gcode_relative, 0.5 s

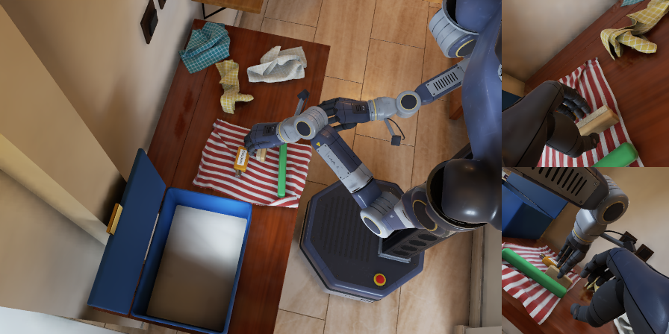R 310 -75 99, 61 19 -77, 73 23 64, 44, tips 15 18 124, 21 76 125, 4 76 125, -13 77 122, -28 79 109. L 468 -16 39, 0 0 -100, -100 -4 0, 33, tips 15 -23 124, 21 -71 125, 4 -71 125, -12 -72 122, -28 -74 109. Base. Camera 402 538 1233, 7 -37 -93, -97 -23 2

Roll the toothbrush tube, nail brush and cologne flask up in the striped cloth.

T1 G91 G1 X0.0 Y0.0 Z0.0 A0.0 B0.0 C0.0 S44.0
T2 G91 G1 X-0.3 Y-0.4 Z-7.6 A0.0 B0.0 C0.0 S33.7
